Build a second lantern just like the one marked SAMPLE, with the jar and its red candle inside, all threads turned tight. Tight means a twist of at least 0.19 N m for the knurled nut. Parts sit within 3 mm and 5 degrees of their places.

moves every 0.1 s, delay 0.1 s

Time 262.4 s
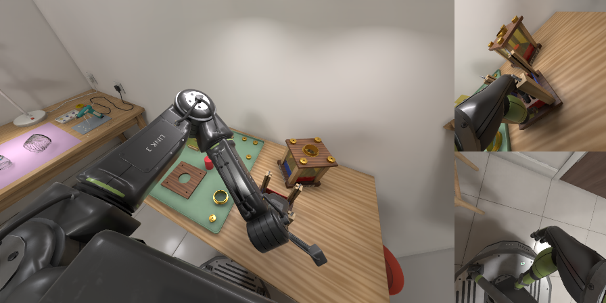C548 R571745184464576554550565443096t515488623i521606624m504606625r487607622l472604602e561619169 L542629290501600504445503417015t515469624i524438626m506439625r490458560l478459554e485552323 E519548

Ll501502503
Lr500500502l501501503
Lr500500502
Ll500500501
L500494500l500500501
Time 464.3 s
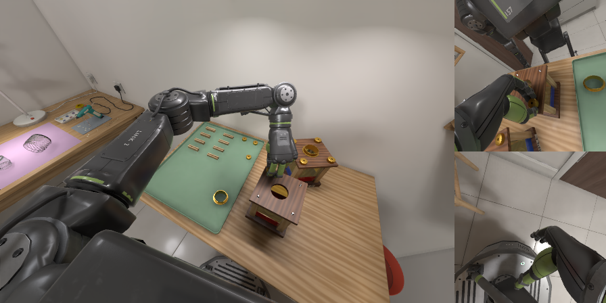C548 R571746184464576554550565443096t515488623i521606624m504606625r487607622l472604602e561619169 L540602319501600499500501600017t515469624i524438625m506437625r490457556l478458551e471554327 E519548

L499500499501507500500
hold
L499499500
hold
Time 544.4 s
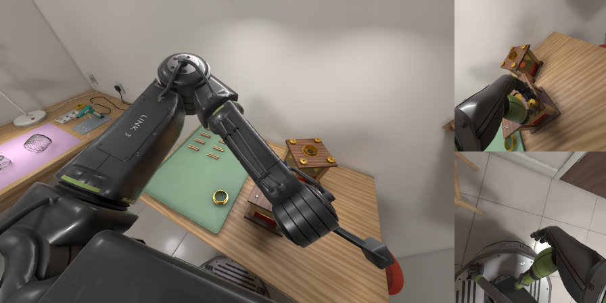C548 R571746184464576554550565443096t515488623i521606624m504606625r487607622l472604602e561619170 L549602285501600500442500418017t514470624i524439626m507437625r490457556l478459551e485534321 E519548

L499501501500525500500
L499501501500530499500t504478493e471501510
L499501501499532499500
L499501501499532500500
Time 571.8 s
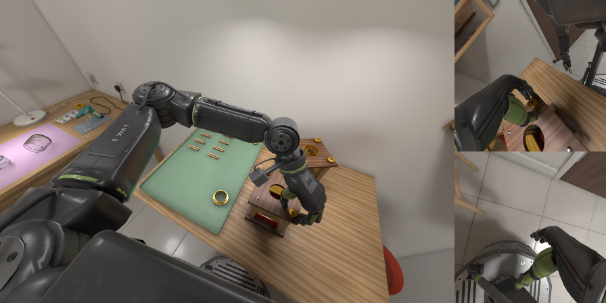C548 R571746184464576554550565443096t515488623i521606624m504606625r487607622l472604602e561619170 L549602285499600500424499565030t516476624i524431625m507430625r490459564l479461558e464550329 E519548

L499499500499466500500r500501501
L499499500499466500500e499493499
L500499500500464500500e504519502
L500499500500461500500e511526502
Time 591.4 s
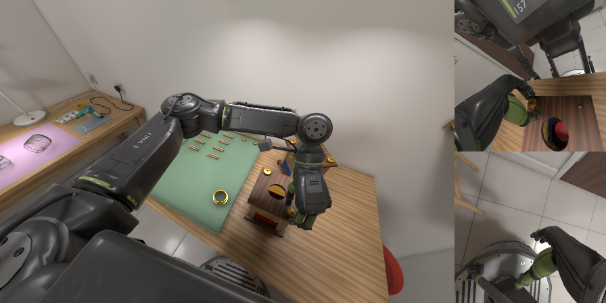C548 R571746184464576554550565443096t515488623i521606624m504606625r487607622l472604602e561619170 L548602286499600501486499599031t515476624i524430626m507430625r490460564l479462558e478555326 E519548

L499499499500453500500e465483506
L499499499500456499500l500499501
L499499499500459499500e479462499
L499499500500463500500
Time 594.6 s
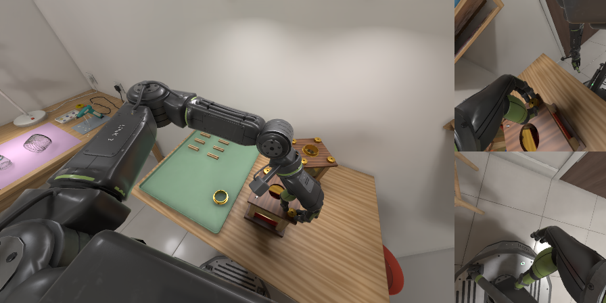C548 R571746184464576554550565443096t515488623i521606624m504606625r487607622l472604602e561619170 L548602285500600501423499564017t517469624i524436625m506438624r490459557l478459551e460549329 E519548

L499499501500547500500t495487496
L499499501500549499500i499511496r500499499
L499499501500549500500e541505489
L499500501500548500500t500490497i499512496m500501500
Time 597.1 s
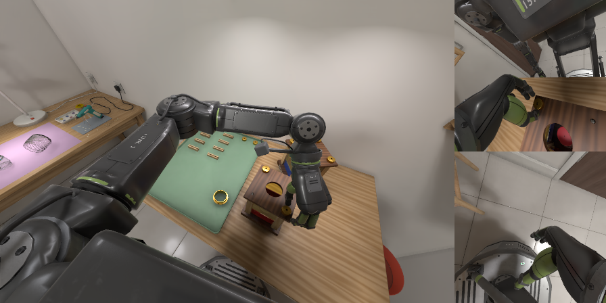C548 R571745184464576554550565443096t515488623i521606624m504606625r487607622l472604602e561619169 L548602285500600500481500598030t515476624i523430626m506430626r490460566l479461560e475557327 E519548

L494500500
L491500500e493497502
L493499500
hold
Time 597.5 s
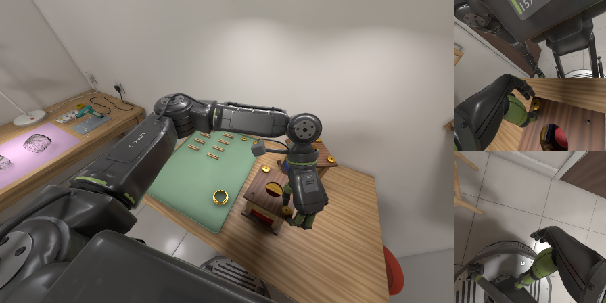C548 R571745184464576554550565443096t515488623i521606624m504606625r487607622l472604602e561619169 L546602285500600500482500598031t515477624i523430626m506430626r490460566l479461560e473556327 E519548

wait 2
Lt501499501
hold
L497499503
L495499505t500499500
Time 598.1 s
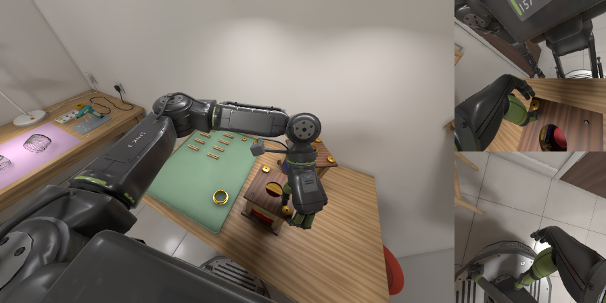C548 R571745184464576554550565443096t515488623i521606624m504606625r487607622l472604602e561619169 L546602285500600500482500598032t515477625i523430626m506430626r490460566l479461560e473556327 E519548

hold
L497500501
hold
hold
hold
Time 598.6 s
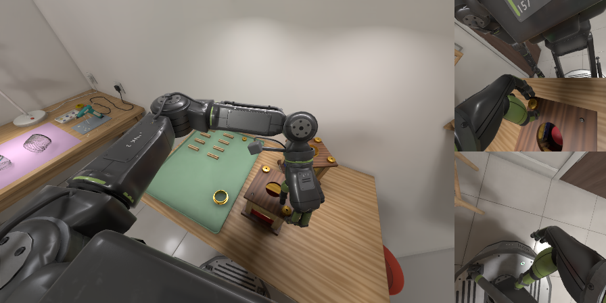C548 R571745184464576554550565443096t515488623i521606624m504606625r487607622l472604602e561619169 L545602286500600500482500598031t515476625i523430626m506430626r490460566l479461560e472556327 E519548

L498499501
Lt500493500i500506500m500506500
L498499501
Lt500493500i500506500m500506500
Lt500498499i500502499m500502499
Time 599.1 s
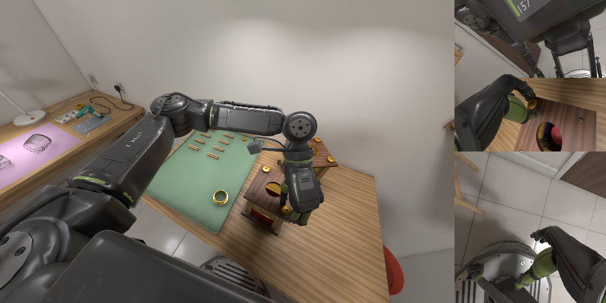C548 R571745184464576554550565443096t515488623i521606624m504606625r487607622l472604602e561619169 L544602287500600500482500598021t515471625i524435626m506434626r490460566l479461560e471556328 E519548

Lt501486496i499506498m500507497r500500499l500500499
Lt502475490i498512496m499513494r500500497l501500497
Lt502473489i498512496m499514494
L499499500500505500500t503474489i498512496m499514494r500500497l501499497
L499499500500511500500i498513496r500500497l501499497
L499499500500514500500t502475490
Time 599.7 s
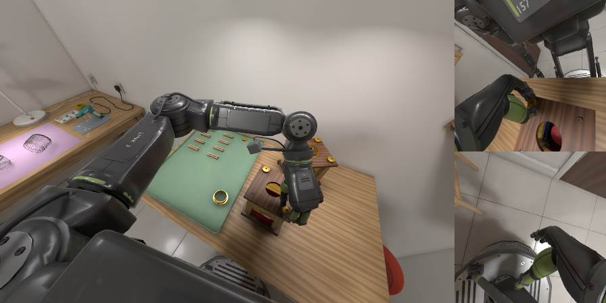C548 R571745184464576554550565443096t515488623i521606624m504606625r487607622l472604602e561619169 L544602287500600500484500599016t515467624i523437625m505435625r490460563l479461557e472556327 E519548

L499499500500514500500r500500497l500500498
L499499500500514500500
L499499500500514500500t499477491i499512496r500499497l500500498
L499499500500514500500e513496496
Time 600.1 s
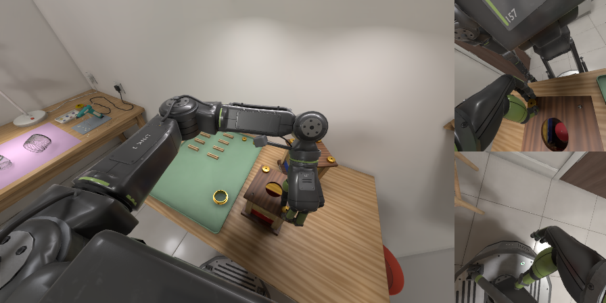C548 R571745184464576554550565443096t515488623i521606624m504606625r487607622l472604602e561619169 L544602287500600500505500600016t518467624i523438625m505436625r490460559l479460554e477557326 E519548

L499499500500514500500t498475490l500499498
L499499500500514500500t497473488i498512495m501514493r499499499
L499499500500513500500t496471487i498513495m501515493
L499499500500508500500t495472488m500514494r499499499l500499499
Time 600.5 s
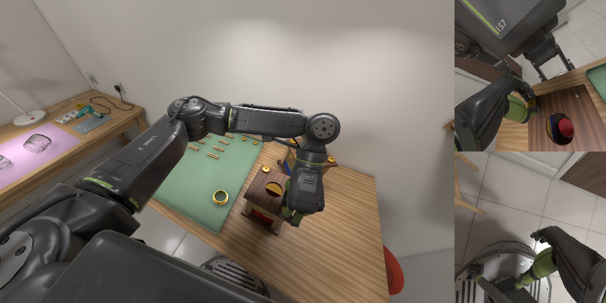C548 R571745184464576554550565443096t515488623i521606624m504606625r487607622l472604602e561619169 L544602287500600500526500597014t520467624i524439625m505437625r490459557l479459552e482557324 E519548

Lr500499499
hold
Lt493474488i497511496m501514494r500498499
Lt495481492i498507497m501511495r500499500
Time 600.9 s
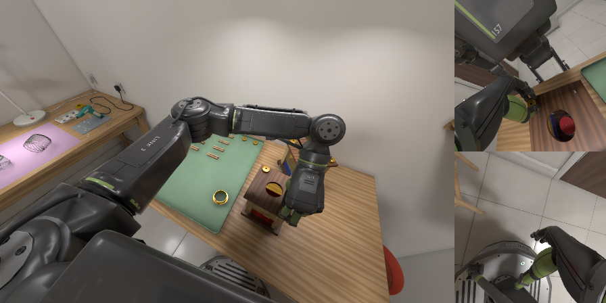C548 R571745184464576554550565443096t515488623i521606624m504606625r487607622l472604602e561619169 L544602287500600500532500595013t520466624i524440624m504436625r490458556l478458551e484557323 E519548

Lt498493498i499502499m501504499
Lt500501500i501499500m499499500r500501500
Lt500503500i501497500m499497500r500501500
L499499500t500504500i500496500m499495500
Lt496508500i500492500m501493500r500501504l500501504
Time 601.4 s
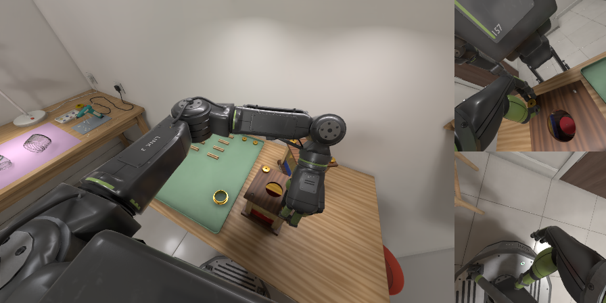C548 R571745184464576554550565443096t515488623i521606624m504606625r487607622l472604602e561619169 L544602287500600500532500595017t521468624i525438625m504435625r490458556l478458551e484557323 E519548

Lt495508500i499494501m502496500l500501503
Lt495505500m502499500r500501507l501502506
Lr500501505l500501503
Lr500501504l500500503
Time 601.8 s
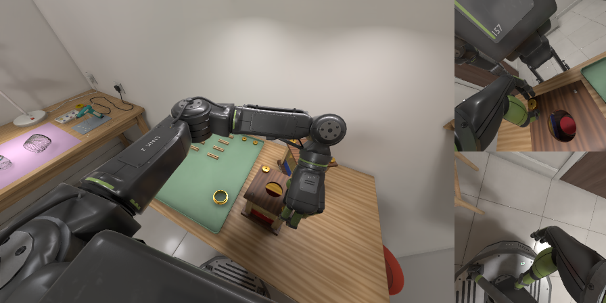C548 R571745184464576554550565443096t515488623i521606624m504606625r487607622l472604602e561619169 L544602287500600500533500595032t517476624i524431625m506429625r490459561l478460555e484557323 E519548

Lr500500502l500500502
Lr500500502l501501502
Ll501501502
L499499500500499500500
L499499500500492500500
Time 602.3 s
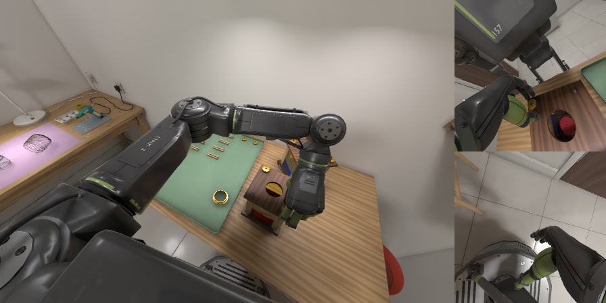C548 R571745184464576554550565443096t515488623i521606624m504606625r487607622l472604602e561619169 L544602287500600500533500595032t515477624i524431625m506430625r490460566l479461559e484557323 E519548

L499499501500483500500
L498500501500474500500e477499508
L498500500500469500500
L498499500500474500500
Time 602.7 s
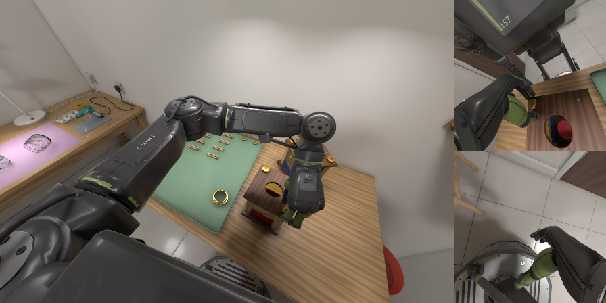C548 R571745184464576554550565443096t515488623i521606624m504606625r487607622l472604602e561619169 L544602287499600500509500600032t515477624i524431625m506430625r490460566l479461559e478557326 E519548

L499499500500484499500
L500499500500492499500
L500499500500497500500
hold
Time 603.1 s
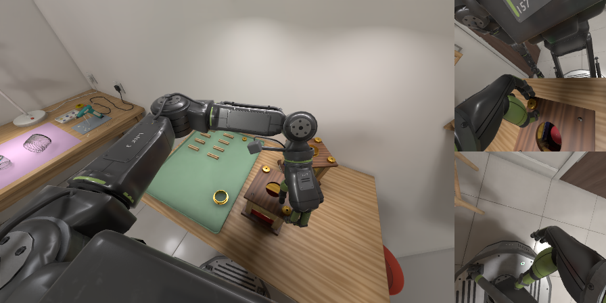C548 R571745184464576554550565443096t515488623i521606624m504606625r487607622l472604602e561619169 L544602287500600500482500598032t515477624i524431625m506430625r490460566l479461559e471557327 E519548

hold
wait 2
L499500501t500495500i500505500m500506500
Lt500490500m500510500
Li500505500m500505500
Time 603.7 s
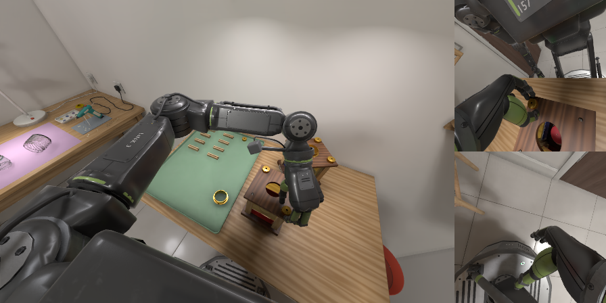C548 R571745184464576554550565443096t515488623i521606624m504606625r487607622l472604602e561619169 L544602287500600500481500598027t515474624i524433626m506433625r490460566l479461559e471557328 E519548

Lt500497501i500505500m500499500
Lt500495498i499504499m500505498
Lt502479492i498511496m499514494r500500498l500499498
L499499501500501500500t503471487i498514494m499518492r500500497l501500497
L499499501500506500500l501500497
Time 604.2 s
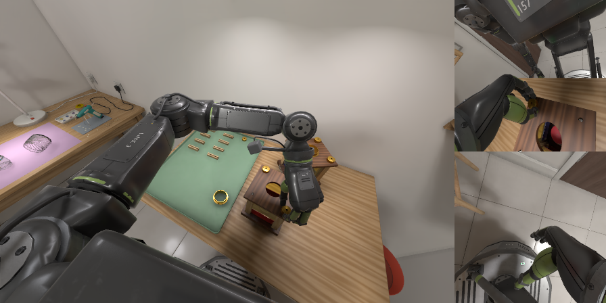C548 R571745184464576554550565443096t515488623i521606624m504606625r487607622l472604602e561619169 L544602287500600500481500598018t515469624i523437625m506435625r490460566l479461559e471557328 E519548

L499499500500511500500t503472488i498515495m500517493r500500497l501500498
L499499500500513500500r500500497l500500498e512498497
L499499500500514500500i497514495l500500498
L499499500500514500500t501472488m500517493r500500497l500500498
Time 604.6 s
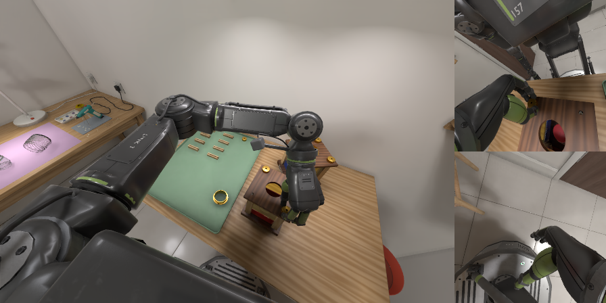C548 R571745184464576554550565443096t515488623i521606624m504606625r487607622l472604602e561619169 L544602287500600500495500600015t517467624i525438625m505436625r490460562l479461556e475557327 E519548

L498499500500514500500t500470486i497515494m500518492l500499498
L498499501500514500500t499468485i497516494r500499497l500499498
L499499501500514500500l500499498
L499499500500514500500t497470486i497514495
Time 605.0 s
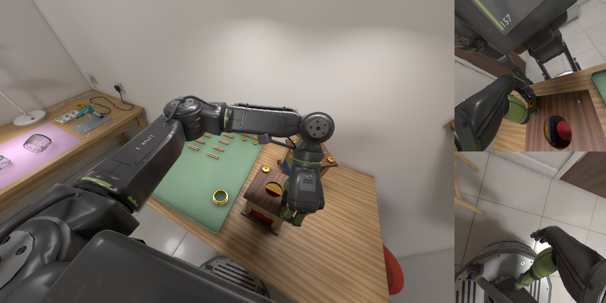C548 R571745184464576554550565443096t515488623i521606624m504606625r487607622l472604602e561619169 L544602287500600500516500599014t519467623i524439624m505437625r490460559l479460553e480557325 E519548

L499499501500513500500t496471487r499499499l500499499e511496496
L499499501500508500500t495473488i497513495m500516493r499499499
Lt494474488i498513495l500499499
Lt493475489m501515493r500499499
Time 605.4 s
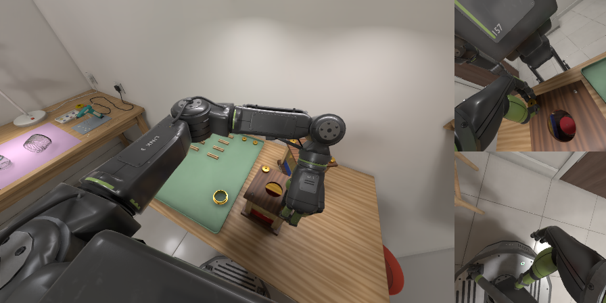C548 R571746184464576554550565443096t515488623i521606624m504606625r487607622l472604602e561619169 L544602287500600500532501595013t521466623i523439625m505437625r490459557l478459551e484556324 E519548

Lt492475489
Lt495481493i499509497m501511495
Lt497493498i499503499m500504499
Lt500501500i499499500m499499500r500501500
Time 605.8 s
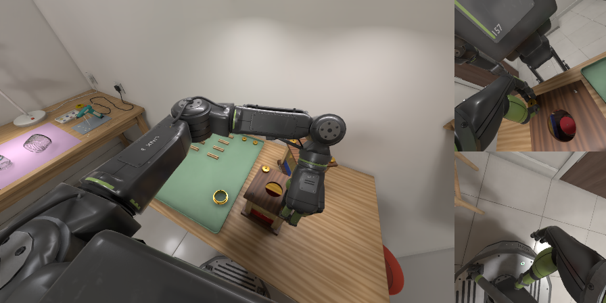C548 R571745184464576554550565443096t515488623i521606624m504606625r487607622l472604602e561619169 L544602287500600500532500595014t521467623i524439625m505437625r490458556l478458551e484556324 E519548

Lt500503500i499497500m499497500
Lt500505500i500495500m499495500
L499499500t496508500i500493500m501494499r500502503l501502502
Lt495507501m502495500r500501506l501502505
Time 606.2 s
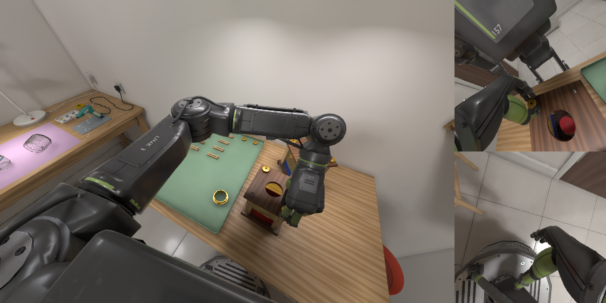C548 R571745184464576554550565443096t515488623i521606624m504606625r487607622l472604602e561619169 L544602287500600500533500595022t521471624i523434625m504433625r490459556l478458551e484556323 E519548

Lt495504501i500498500m502498500l500501504
Lr500500503l500501503
Lr500500502l500500503
Lt499500500r500500502
Lr500500502l500500503
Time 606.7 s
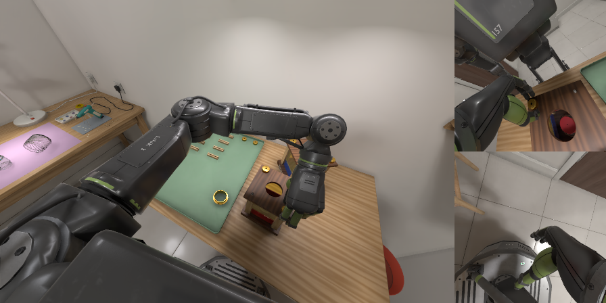C548 R571745184464576554550565443096t515488623i521606624m504606625r487607622l472604602e561619169 L544602287500600500533500594031t516476625i523431625m506430625r490460563l478461557e484556323 E519548

Lr500500502
L499499500500499500500r500500502
L499499500500491500500
L499500501500482500500l501500501
L499500501500474500500
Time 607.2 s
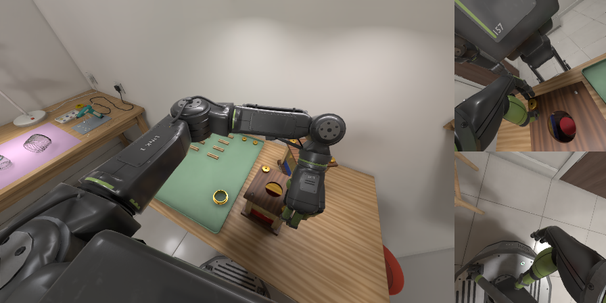C548 R571745184464576554550565443096t515488623i521606624m504606625r487607622l472604602e561619169 L544602287499600500527500596031t515476625i523431625m506430625r490460565l478461559e483556324 E519548

L498499500500470500500e473498508
L498499500500475499500
L499499500500483499500
L500499500500492500500
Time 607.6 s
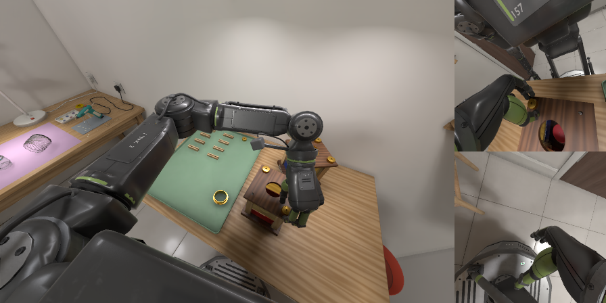C548 R571746184464576554550565443096t515488623i521606624m504606625r487607622l472604602e561619169 L544602287500600500488500599031t515476625i523431625m506430625r490460566l479461560e473556327 E519548

hold
hold
hold
hold
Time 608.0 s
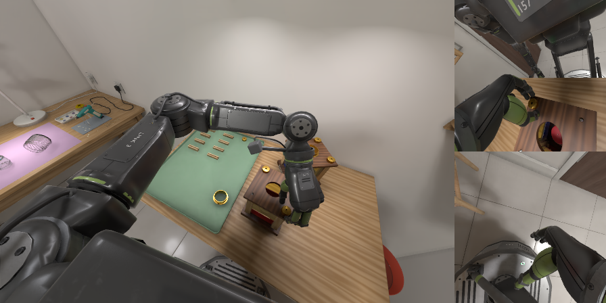C548 R571746184464576554550565443096t515488623i521606624m504606625r487607622l472604602e561619170 L544602287500600500481500598031t515476625i523431625m506430625r490460566l479461560e471556328 E519548

L498500501
Lt500494500i500505500m501506500
Li500509500m501510500
Li500506500m500505500
Lt500495500i500501501m500499500
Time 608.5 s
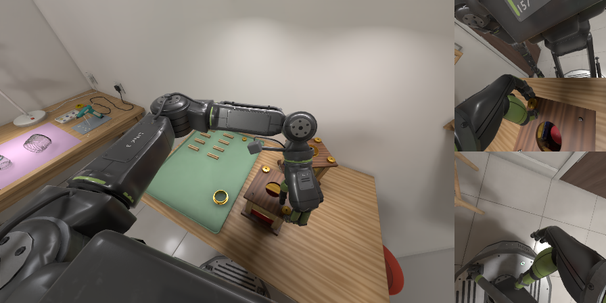C548 R571746184464576554550565443096t515488623i521606624m504606625r487607622l472604602e561619170 L544602287500600500481500598023t515472625i523435625m507434626r490460566l479461560e471556328 E519548

Lt499500500m500501499
Lt501484495i499509497m500511496r500500499l500500499
Lt503470487i498518493m499520492r500500497l500500497
Lt505462480i497522491m498523489
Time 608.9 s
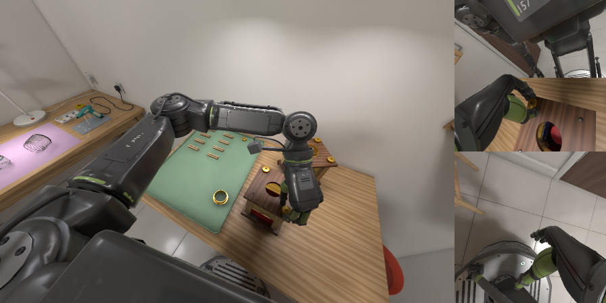C548 R571746184464576554550565443096t515488623i521606624m504606625r487607622l472604602e561619170 L544602287500600500481500598019t515469624i523436626m507434626r490460566l479461560e471556328 E519548

Lt505463481i497519492m498521490r500500497l501500497
L499499501500505500500t504464482r500500497l501499498
L499498500500511500500t504466483m503519491l501499498
L500498499500514500500t504469485i496517493r500500497l500500498
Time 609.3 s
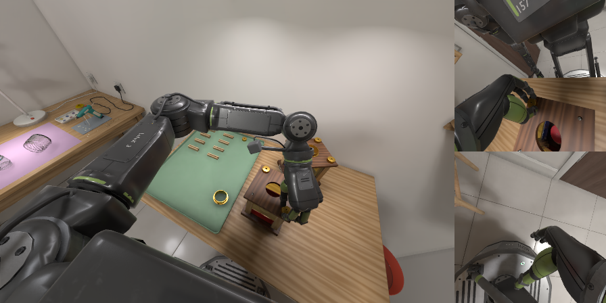C548 R571746184464576554550565443096t515488623i521606624m504606625r487607622l472604602e561619169 L544602287500600500485500599014t515466623i525439625m502437625r490460562l479460556e472557327 E519548

L500499499500514500500t503473488i497514495m503517492l500500498
L499499500500514500500t499481493i497511497m502513495r500499497l500500498e512498497
L498499500500514500500t497480492l500499498
L498499500500514500500t496479492i497513496l500499498
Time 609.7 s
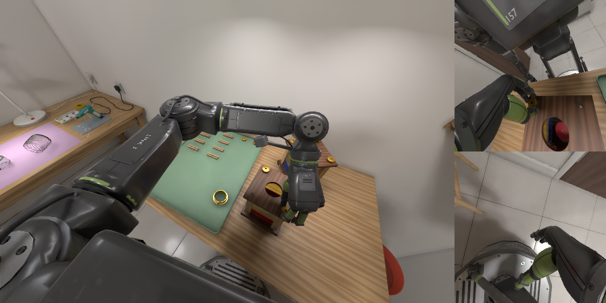C548 R571746184464576554550565443096t515488623i521606624m504606625r487607622l472604602e561619169 L544602287500600500505500600014t519467624i525437625m504437625r491460559l479460553e477557326 E519548

L498499500500514500500i497514495r499499498
L499499501500514500500t493481493m502511495l500499499
L499499501500513500500t494485495i498510497m501508497r500499499
L499499500500508500500t497495499i499504499m500503499r500500501
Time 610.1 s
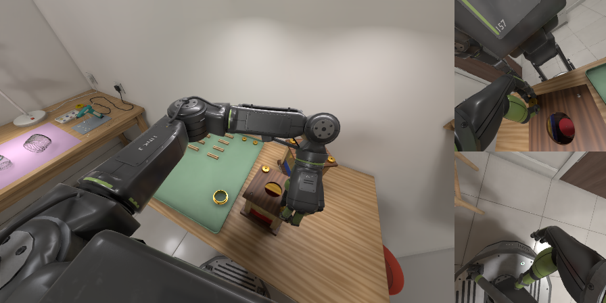C548 R571745184464576554550565443096t515488623i521606624m504606625r487607622l472604602e561619169 L544602287500600500526500597015t521467624i525436626m504438625r490459556l479459551e482557324 E519548

Lt499501500i500499500m499499500l500501501
Lt499503500i500497500m500496500r500501501
Lt499505500i500495500m500494500
Lt496507500i499494500m501492500r500500502l501501503
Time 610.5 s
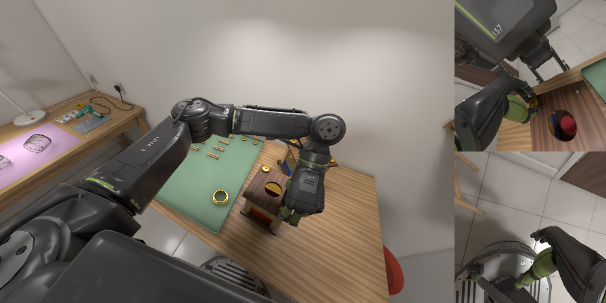C548 R571745184464576554550565443096t515488623i521606624m504606625r487607622l472604602e561619169 L544602287500600500532500595019t522469624i525435626m504437626r490459557l478459552e484557323 E519548

Lt495506500i499496500m502494500r500499505l501501504
Lm502497500l500501503
Lt497501501i500501500m501500500r500500503
Lt498500501r500500502l500500502
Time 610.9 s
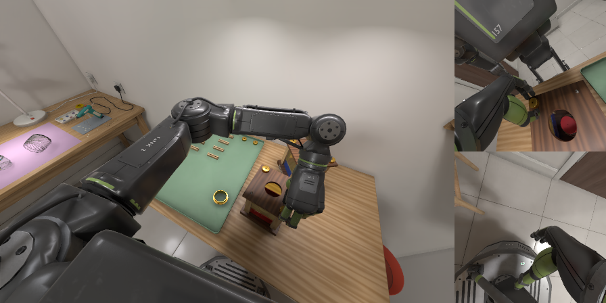C548 R571745184464576554550565443096t515488623i521606624m504606625r487607622l472604602e561619169 L544602287500600500533500595032t517476624i524429626m506429626r490459562l479460556e484557323 E519548

Lt499500500r500500502
hold
Lr500500502l500500502
L499499501500499500500
L499499501500492500500r500501501e493497503
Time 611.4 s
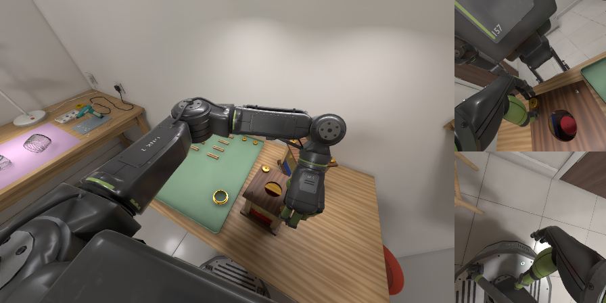C548 R571745184464576554550565443096t515488623i521606624m504606625r487607622l472604602e561619169 L544602287500600500532500595031t515476624i524430626m506430626r490459565l478461558e484557323 E519548

L499499500500482500500r500501501l501500501
L499500500500474500500
L498499501500470500500
L498499501500475500500e477497506
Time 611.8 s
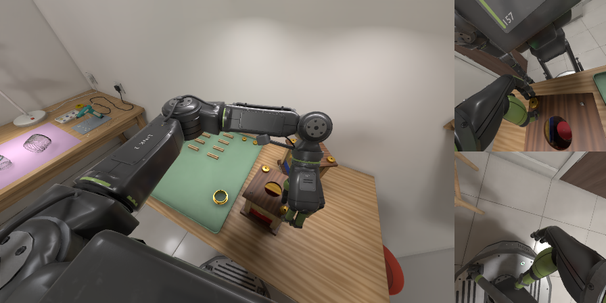C548 R571745184464576554550565443096t515488623i521606624m504606625r487607622l472604602e561619169 L544602287499600500503500600031t515476624i524430626m506430626r490460566l479461560e478557326 E519548

L499499500500483499500
L500499500500491499500
hold
hold
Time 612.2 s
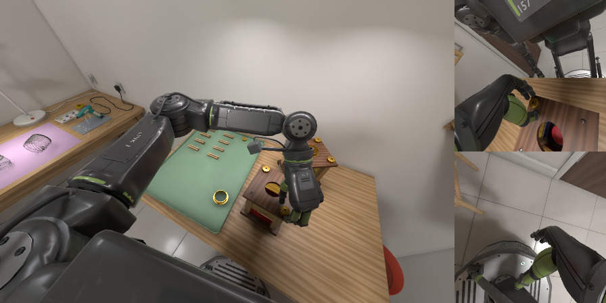C548 R571745184464576554550565443096t515488623i521606624m504606625r487607622l472604602e561619169 L544602287500600500481500598031t515476624i524430626m506430626r490460566l479461560e471556328 E519548

hold
hold
L497500500
L495500500t500494500i499507500m501506500
Lt500490500m501511500
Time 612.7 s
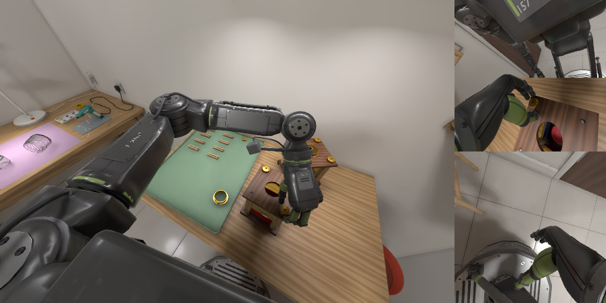C548 R571746184464576554550565443096t515488623i521606624m504606625r487607622l472604602e561619169 L544602287500600500481500598031t515476624i524431626m506430626r490460566l479461560e471556328 E519548

L498499500t500493500i500507500m500506500
Lt500496500m500500499
Lt500492497i499506498m499506497
Lt502476491i498513495m499514494r500500497l500500498
L499499501500501500500t503472488i497515494m499516493
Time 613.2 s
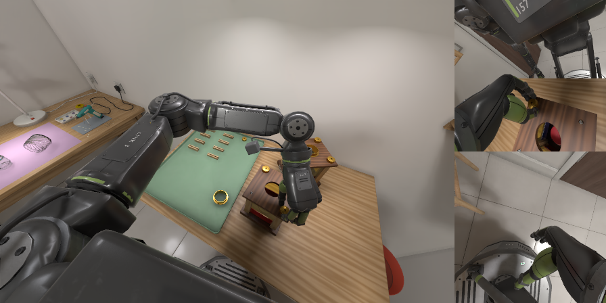C548 R571746184464576554550565443096t515488623i521606624m504606625r487607622l472604602e561619169 L543602287500600500481500598018t515470624i524437626m506435625r490460566l479461560e470556328 E519548

L499499501500506500500m500516493r500500497l501500497
L499499500500511500500t504472488i497515494r500500497
L499499500500513500500r500500497l501500498
L498499501500514500500t502473489r500500497l500500498
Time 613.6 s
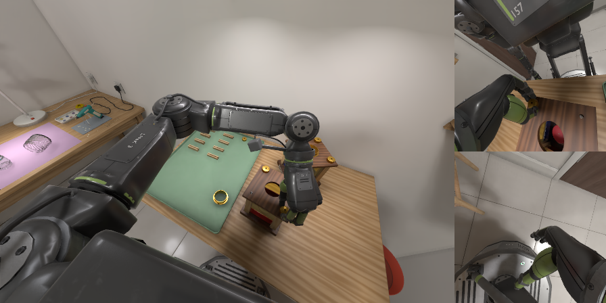C548 R571746184464576554550565443096t515488623i521606624m504606625r487607622l472604602e561619169 L543602287500600500492500600016t517468624i523438625m506437625r490460562l479461556e472557327 E519548

L498499501500514500500t501470487i498517494m499516493r500500497l500500498
L499499501500514500500t500468485i498519492m499517492l500500498e513497496
L499499501500514500500t499466483i497520492m499517492r500499497l500499498
L499499501500514500500t498467484l500499498
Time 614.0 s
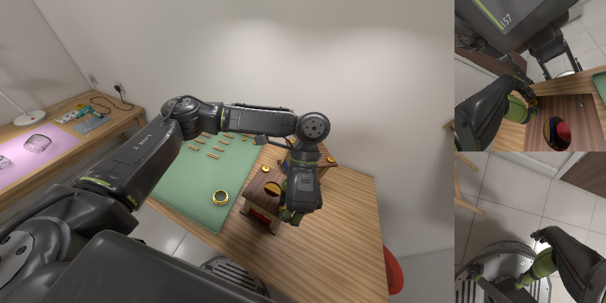C548 R571746184464576554550565443096t515488623i521606624m504606625r487607622l472604602e561619170 L543602287500600500513500599015t520468624i525438625m506437625r491460559l479460554e477557326 E519548

L499499500500514500500t497469485i496518493l500499498
L499499500500513500500t496470486m500516493r499499499
L499498501500508500500
Lt493471487i496517493r499499499l500499499
